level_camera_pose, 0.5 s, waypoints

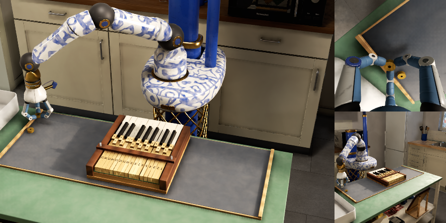R -514 1160 1713, 0 100 1, 23 1 -97, 20, tips 0 -19 132, 15 9 131, -16 9 131. Base. Camera 1197, 0 55 83, 100 -1 0
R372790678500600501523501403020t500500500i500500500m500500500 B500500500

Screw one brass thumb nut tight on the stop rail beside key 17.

R371789678500600501523501403006t500503498i496498497m504498498
